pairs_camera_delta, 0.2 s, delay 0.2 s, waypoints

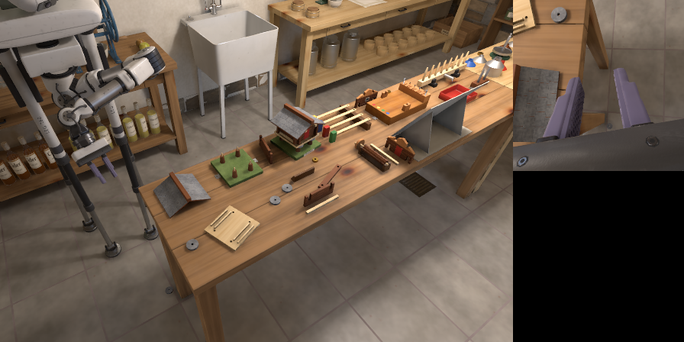R -497 20 1146, 48 85 20, -68 51 -53, 31. Base. Camera 1873, 0 -72 -69

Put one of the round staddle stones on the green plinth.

position x=+0 y=+0 z=+0 | base forward=+0 left=-73 turn_left=+0.0
